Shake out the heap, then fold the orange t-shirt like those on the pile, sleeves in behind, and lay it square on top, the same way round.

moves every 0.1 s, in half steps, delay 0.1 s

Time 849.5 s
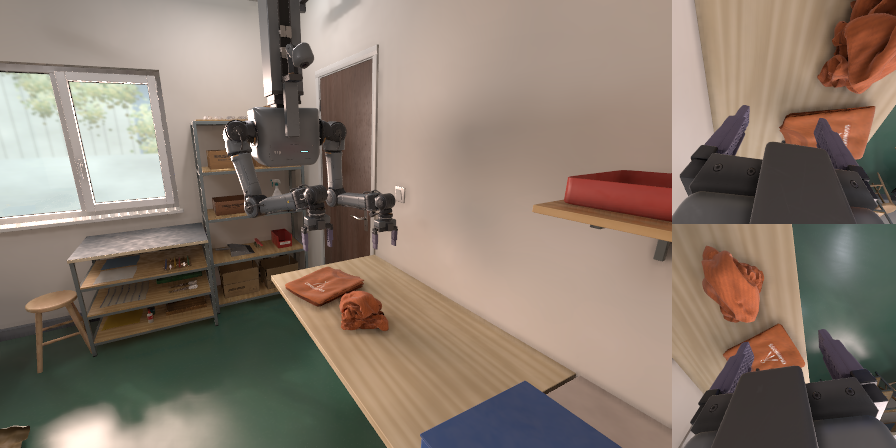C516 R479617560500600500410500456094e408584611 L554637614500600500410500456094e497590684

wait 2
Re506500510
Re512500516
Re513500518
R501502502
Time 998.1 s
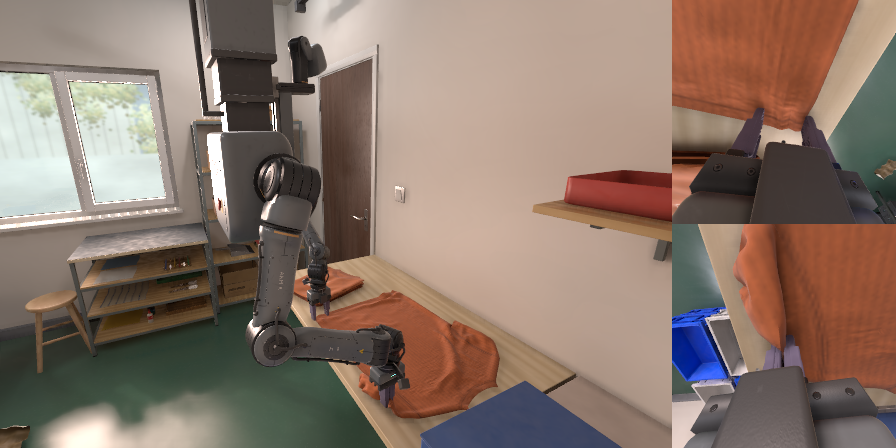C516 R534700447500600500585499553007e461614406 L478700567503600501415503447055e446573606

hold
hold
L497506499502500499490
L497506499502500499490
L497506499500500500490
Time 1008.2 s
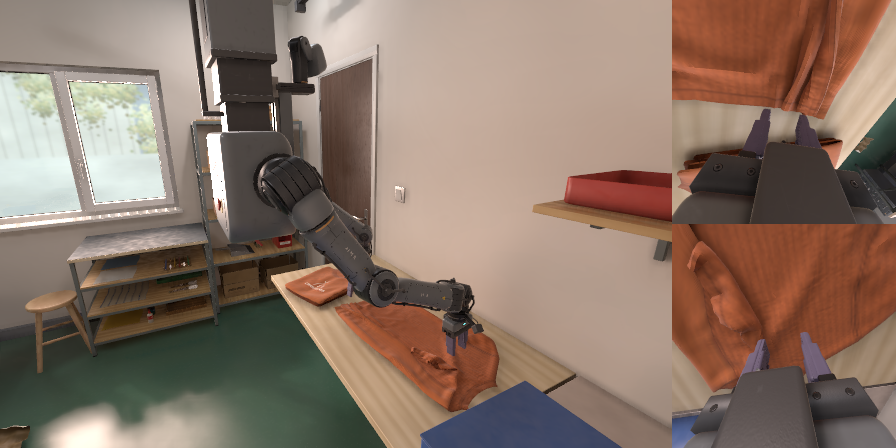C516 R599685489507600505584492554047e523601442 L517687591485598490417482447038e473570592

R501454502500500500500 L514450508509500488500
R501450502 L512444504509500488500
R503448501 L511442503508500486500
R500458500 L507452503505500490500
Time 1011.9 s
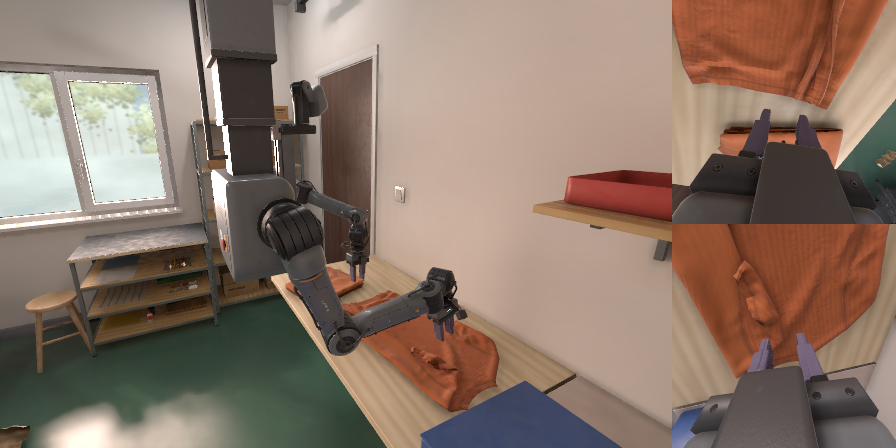C516 R585670486518598512582478553036e500639446 L521669593500600499416499446038e457569613

R443520491512500481500
R451520493512500481500
R456522494512500481500
R463524497512498481500
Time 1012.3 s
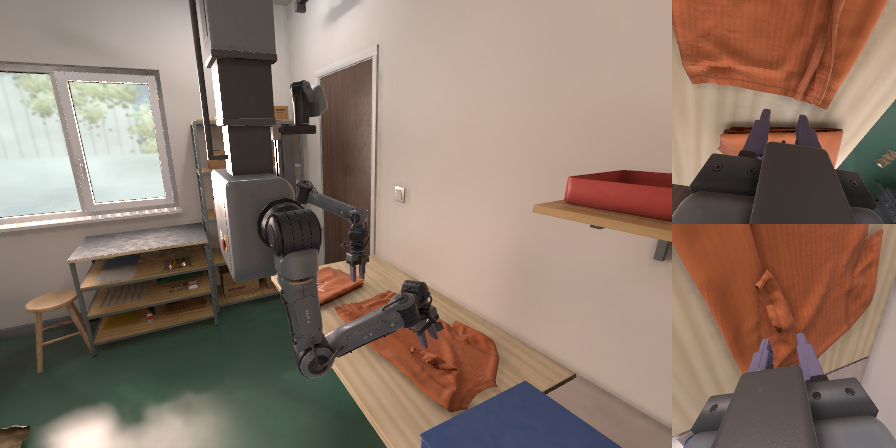C516 R573675484533592520578461550036e482644433 L521669593500600499416499446038e457569613

R471524499515498482500
R478526502515500482500
R482528504512500481500
R486528504512500481500
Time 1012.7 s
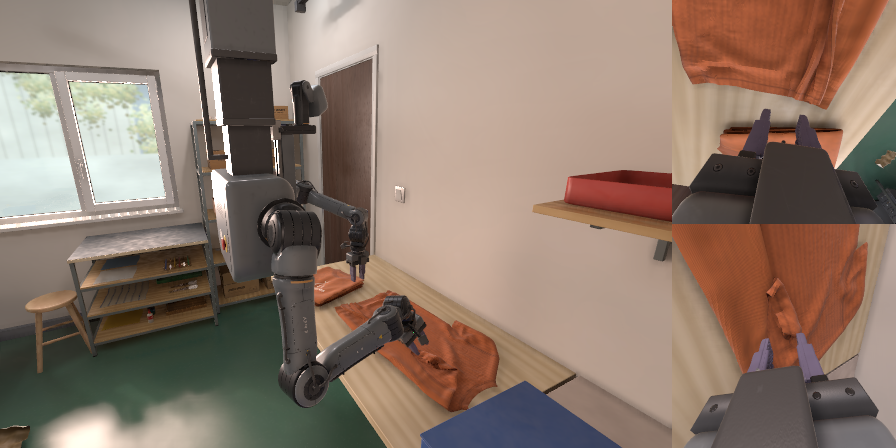C516 R566680484545584529571446546036e478643407 L521669593500600499416499446038e457569613

R492528502515500482500
R498530504513500483500
R508538509507500489500
R519544512
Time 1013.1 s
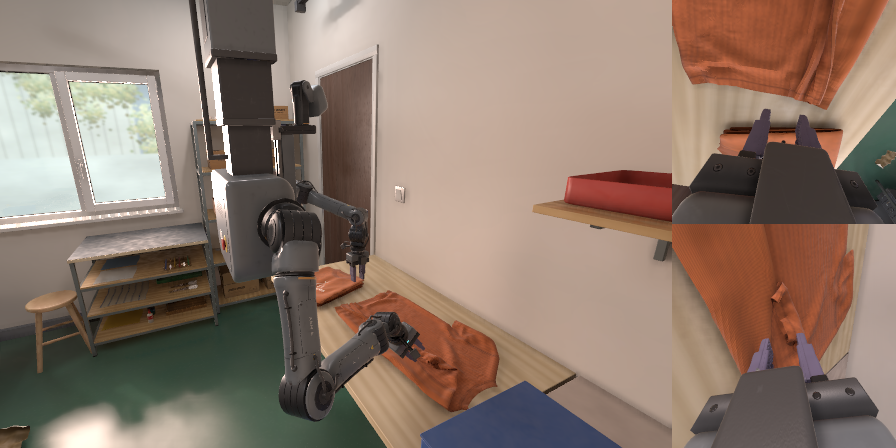C516 R565687485556575536563434540036e482637392 L521669593500600499416499446038e457569613

R529536517
R534526521
R541514524
R542506526
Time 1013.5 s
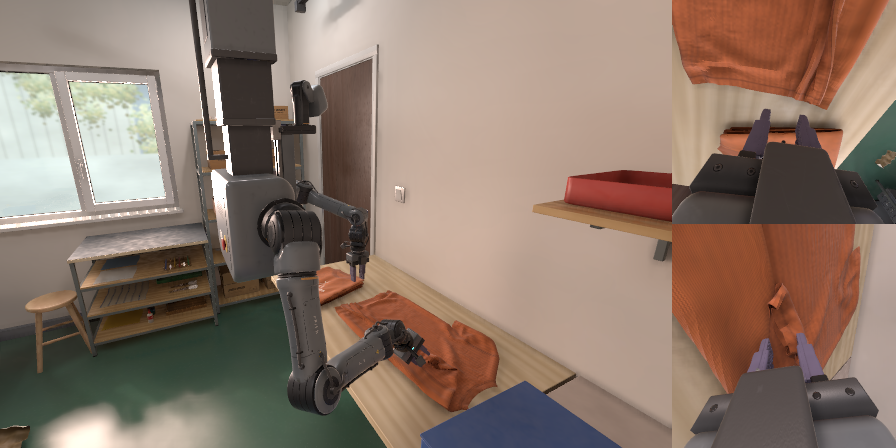C516 R572694489556574536563433540036e486639397 L521669593500600499416499446038e457569613

R536500520
R526500515
R513500506
R504498502
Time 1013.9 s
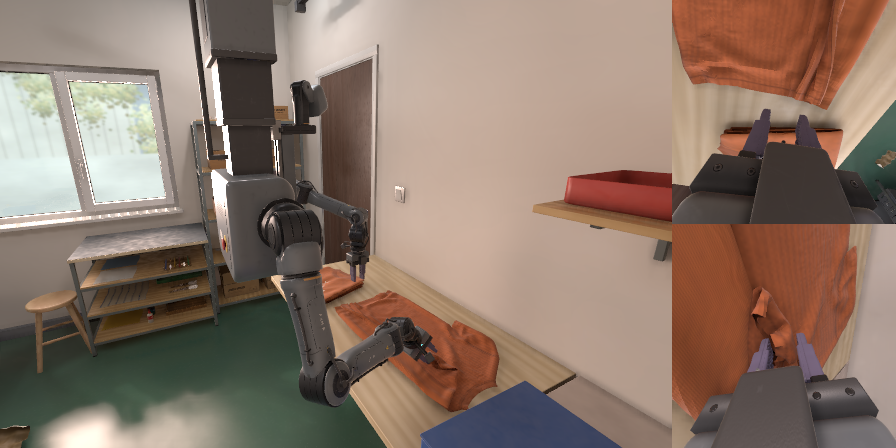C516 R579694493556574536563433540036e491640403 L521669593500600499416499446038e457569613

hold
hold
hold
hold
R500500500500500500464
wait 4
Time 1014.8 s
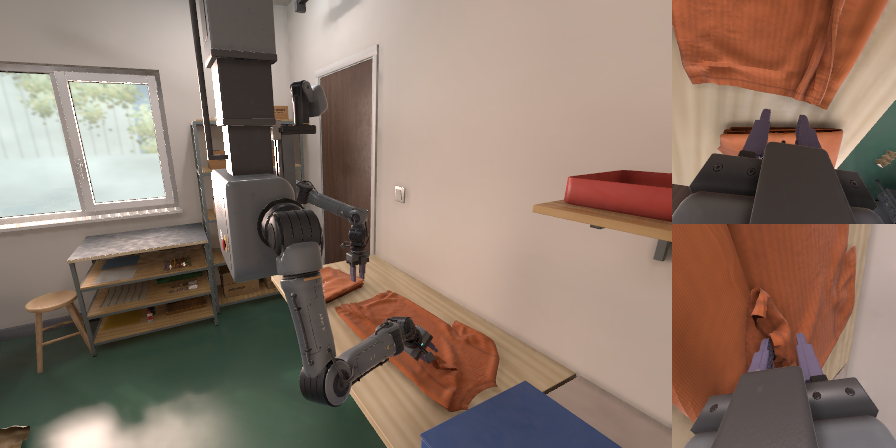C516 R579694493556574536563433540028e491640403 L521669593500600499416499446038e457569613

hold
hold
hold
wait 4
R501496502496500505500
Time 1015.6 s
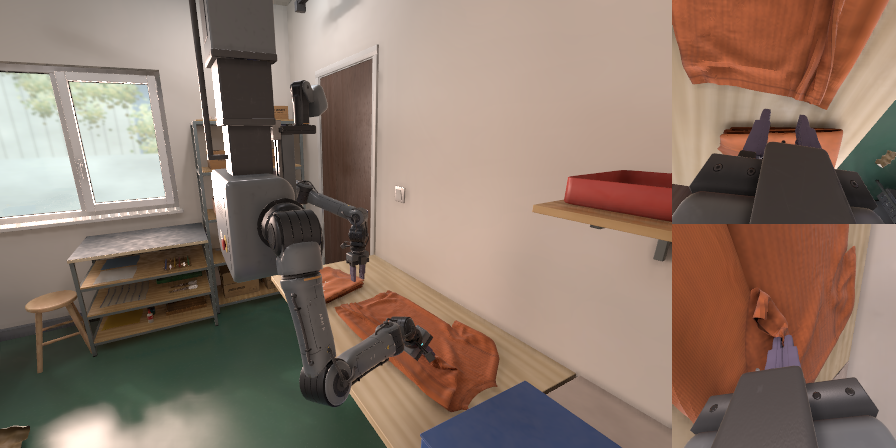C516 R579694493556574536563433540003e491640403 L521669593500600499416499446038e457569613

R503492501493500511500
R508484502488500519500
R511482503484500524500
R512486504482500525500
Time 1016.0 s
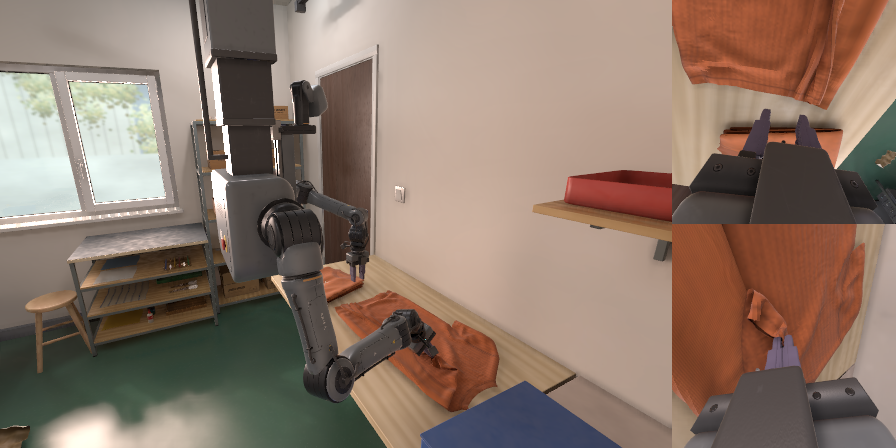C516 R580692493548582531569443544003e493641407 L521669593500600499416499446038e457569613

R512492504483500527500
R513496506483500527500
R517502508483500527500
R521504511482500528500
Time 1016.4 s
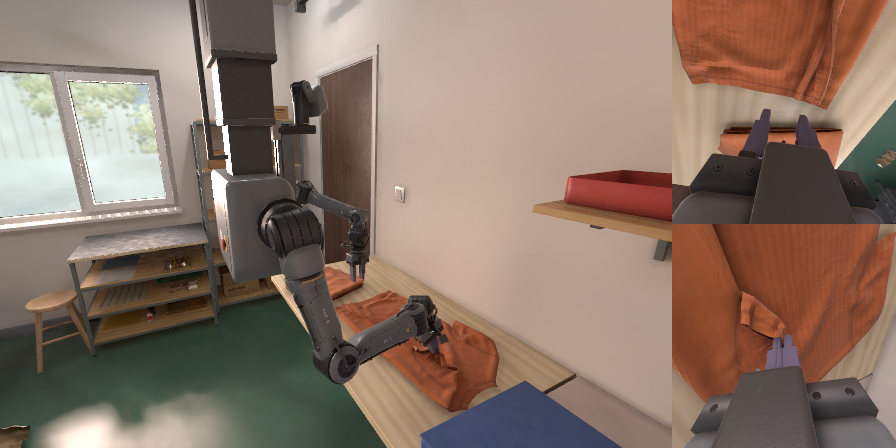C516 R583690494531593520578463550003e497642424 L521669593500600499416499446038e457569613

R520504514482500528500
R520504514482500525500
R518506510482500525500
R514508508483500527500
